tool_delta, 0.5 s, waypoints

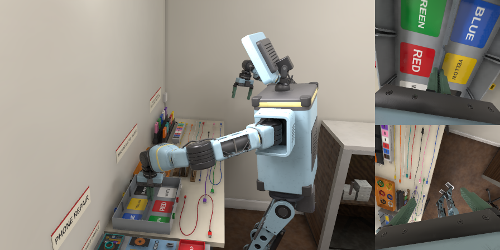R 367 532 1942, -15 98 -9, 91 17 39, 110. L -148 825 1212, 0 100 0, -99 0 11, 3. Base. Camera 872, 1 35 93, 100 -3 0

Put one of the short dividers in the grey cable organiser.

R500500500 L500500500500500500521
